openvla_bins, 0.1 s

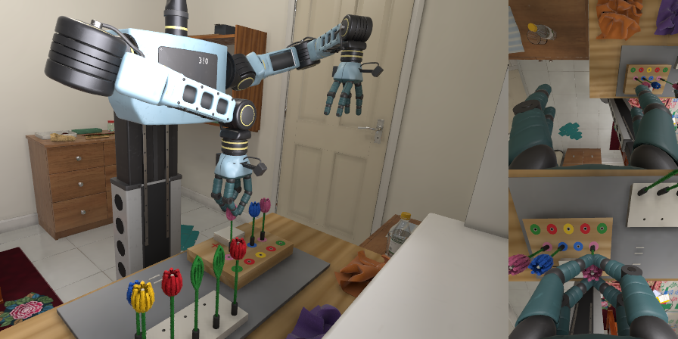R -54 90 736, -6 96 27, -65 17 -74, 0, tips 19 -6 130, 19 5 131, -19 4 131, -19 -6 131. L 261 -171 906, -7 96 27, -65 16 -74, 112, tips 19 66 131, 19 -66 131, -19 -66 131, -19 66 131. Base. Camera 465, 7 -96 -27

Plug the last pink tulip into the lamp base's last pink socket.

126 129 128 128 128 128 0 128 128 128 128 128 128 128 128 128 128 128 128 128 128 128 128 128 128 255 128 128 128 128 128 128 128 128 128 128 128 128 128 128 128
